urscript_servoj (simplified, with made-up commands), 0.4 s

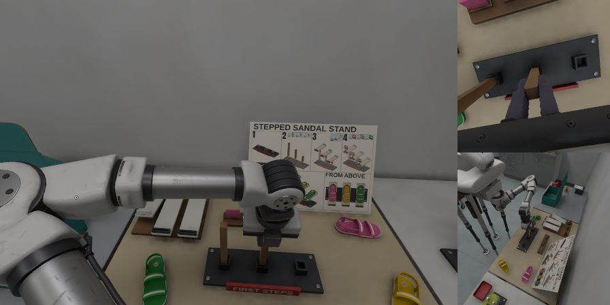R joints -59 109 79 140 81 80 -81, 572 -81 131, 20 -1 -98, -5 -100 0, 15. Torso joints 580. Base. Camera 259 1 591, 83 1 -56, 2 -100 0
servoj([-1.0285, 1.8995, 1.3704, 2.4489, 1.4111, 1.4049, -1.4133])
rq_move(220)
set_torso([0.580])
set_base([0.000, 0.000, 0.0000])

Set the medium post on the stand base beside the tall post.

servoj([-1.0215, 1.8860, 1.4227, 2.4655, 1.4635, 1.3816, -1.4320])
rq_move(255)
set_base([0.000, 0.000, 0.0001])
